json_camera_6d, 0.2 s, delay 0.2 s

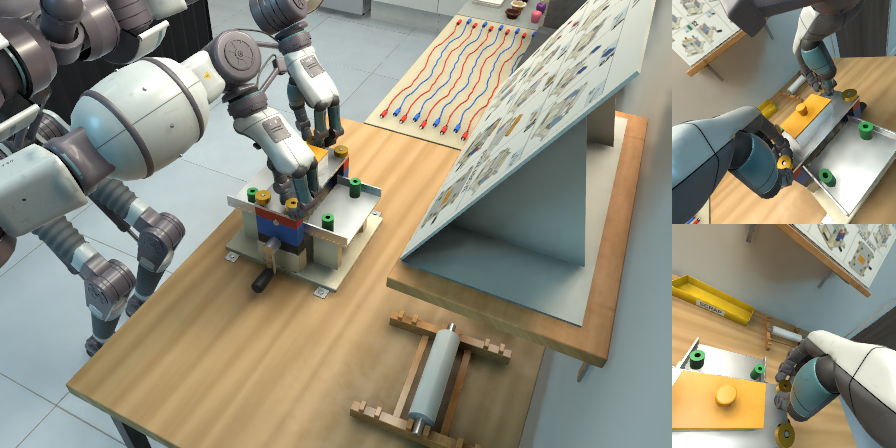R -76 -39 965, -1 74 68, 67 50 -54, 15, tips 21 42 152, 34 77 154, 9 77 153. L -45 -173 1109, -2 73 68, -70 -50 51, 15, tips 22 -41 152, 34 -78 154, 9 -75 153. Base. Camera 1607, 1 -73 -68
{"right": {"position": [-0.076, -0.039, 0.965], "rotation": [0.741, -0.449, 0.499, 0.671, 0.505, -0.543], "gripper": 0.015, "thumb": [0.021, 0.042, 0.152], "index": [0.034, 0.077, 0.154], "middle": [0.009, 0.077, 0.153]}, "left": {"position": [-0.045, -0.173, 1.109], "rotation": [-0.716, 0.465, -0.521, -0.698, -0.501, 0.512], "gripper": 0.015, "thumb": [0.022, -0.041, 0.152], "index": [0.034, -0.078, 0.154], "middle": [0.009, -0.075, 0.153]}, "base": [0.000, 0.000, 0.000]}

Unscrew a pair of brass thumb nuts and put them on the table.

{"right": {"position": [-0.077, -0.039, 0.961], "rotation": [0.034, -0.682, 0.731, 0.999, 0.027, -0.021], "gripper": 0.000, "thumb": [0.024, 0.068, 0.142], "index": [0.031, 0.062, 0.148], "middle": [0.008, 0.065, 0.148]}, "left": {"position": [-0.045, -0.173, 1.106], "rotation": [-0.099, 0.681, -0.726, -0.995, -0.080, 0.060], "gripper": 0.000, "thumb": [0.025, -0.071, 0.139], "index": [0.031, -0.059, 0.147], "middle": [0.008, -0.062, 0.148]}, "base": [0.000, 0.000, 0.000]}
